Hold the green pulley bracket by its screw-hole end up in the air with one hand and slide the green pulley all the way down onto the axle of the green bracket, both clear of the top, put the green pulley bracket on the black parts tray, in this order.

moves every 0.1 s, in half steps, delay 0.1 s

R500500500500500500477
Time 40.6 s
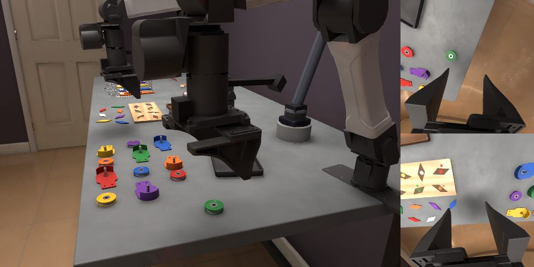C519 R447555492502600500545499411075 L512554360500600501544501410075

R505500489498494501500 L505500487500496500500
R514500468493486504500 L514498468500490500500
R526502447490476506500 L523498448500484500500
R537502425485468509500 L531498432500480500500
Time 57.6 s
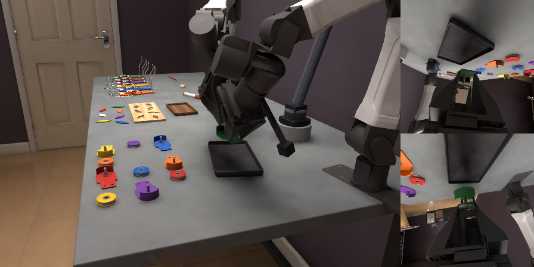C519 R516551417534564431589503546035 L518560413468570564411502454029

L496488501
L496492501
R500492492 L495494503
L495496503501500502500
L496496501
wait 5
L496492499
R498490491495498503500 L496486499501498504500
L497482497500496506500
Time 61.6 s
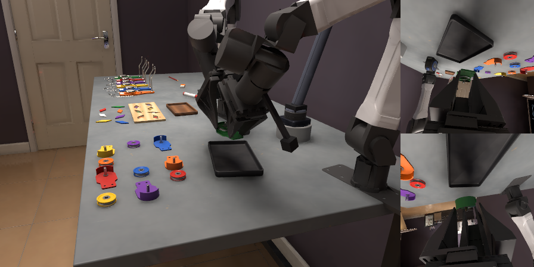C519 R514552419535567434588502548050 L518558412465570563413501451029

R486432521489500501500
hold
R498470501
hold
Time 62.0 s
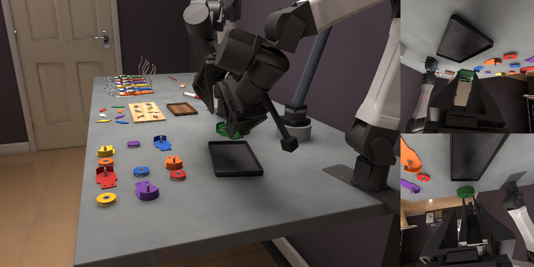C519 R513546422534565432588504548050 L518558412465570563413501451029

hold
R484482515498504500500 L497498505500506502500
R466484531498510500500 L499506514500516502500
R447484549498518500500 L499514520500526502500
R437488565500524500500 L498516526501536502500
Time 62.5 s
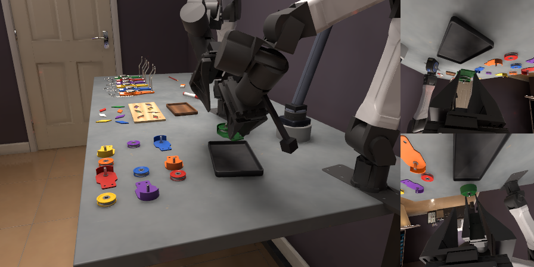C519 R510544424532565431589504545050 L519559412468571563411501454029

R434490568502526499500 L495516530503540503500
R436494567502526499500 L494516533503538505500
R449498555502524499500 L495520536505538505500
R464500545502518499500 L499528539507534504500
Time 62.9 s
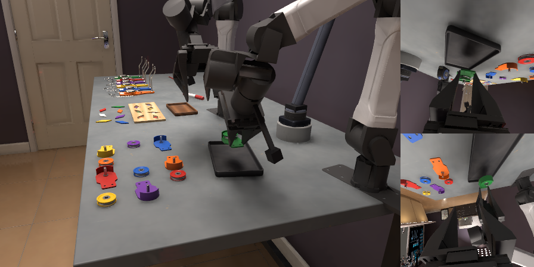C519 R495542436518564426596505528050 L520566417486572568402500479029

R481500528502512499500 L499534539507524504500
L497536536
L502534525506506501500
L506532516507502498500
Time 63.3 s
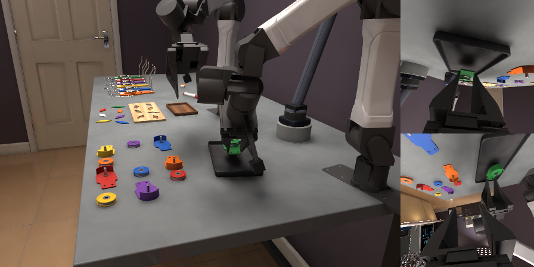C519 R492542439514564425597504522050 L519573422493571570400498492029

L505524512
L503518511
L501514511
L499512512
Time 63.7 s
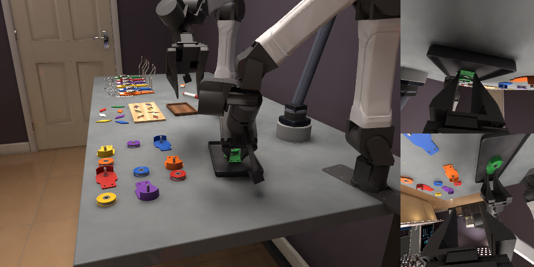C519 R492542439514564425597504522050 L520578422494571570400499492029

L501512511
L502516509
hold
hold
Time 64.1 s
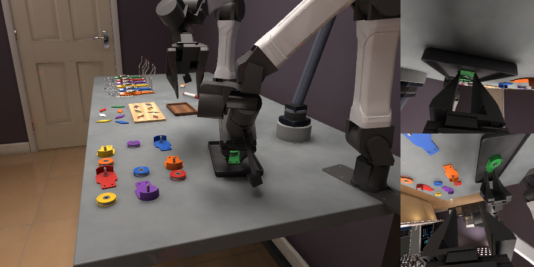C519 R492542439514564425597504522050 L519579423493570571400499492029

hold
L505516503501500496515
hold
hold
hold
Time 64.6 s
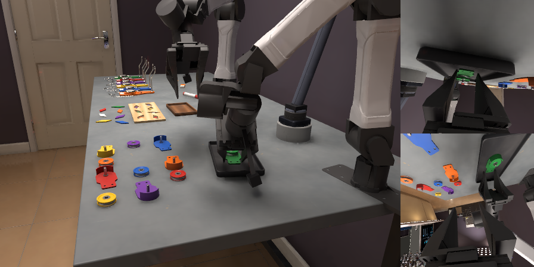C519 R492542439514564425597504522050 L519579423493569572400498492044

L506506501500502498500
L503486503
L500462498500500500500
L494436490499500504500
L489418479500500510500
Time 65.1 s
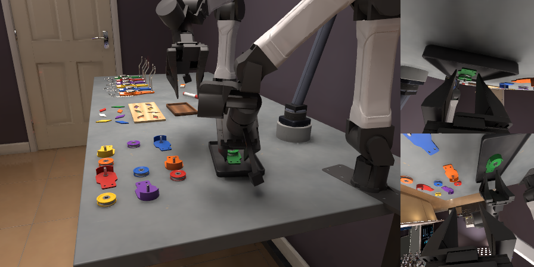C519 R492542439514564425597504522050 L520576423495570572400501492044

L491416463
L494426457502498507500
L498442467
L499458479
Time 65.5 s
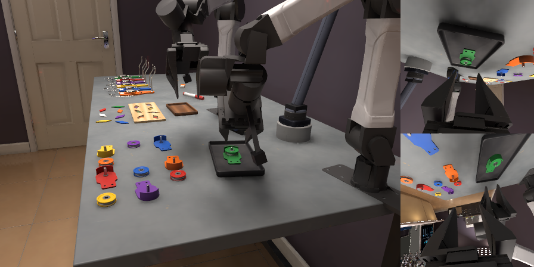C519 R492542439514564425597504522050 L520562416493569572400498492044

hold
hold
L494486499
hold
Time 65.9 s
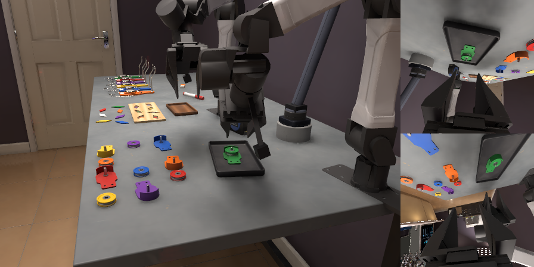C519 R492542439514564425597504522050 L520560415493569572400499492044

hold
hold
hold
hold
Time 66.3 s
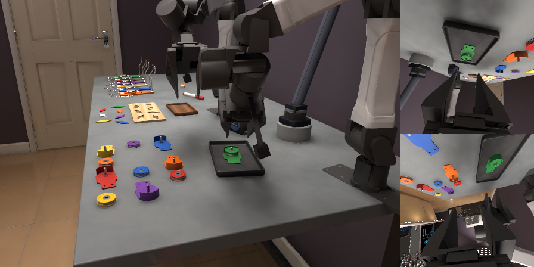C519 R492542439514564425597504522050 L520560415493569572400498492044

hold
hold
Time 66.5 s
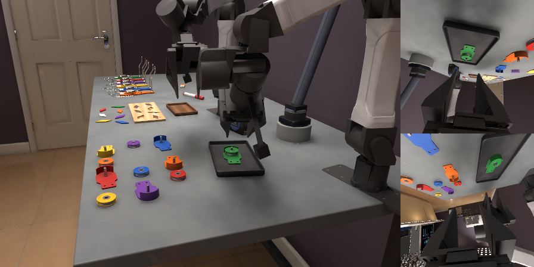C519 R492542439514564425597504522050 L520560415493569572400498492044

hold
hold
hold
hold
hold
hold
hold
hold
hold
hold
hold
hold
hold
hold
hold
hold
hold
hold
hold
hold
hold
hold
hold
hold
hold
hold
hold
hold
hold
hold
hold
hold
hold
hold
hold
hold
hold
hold
hold
hold
hold
hold
hold
hold
hold
R500500510
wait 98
done
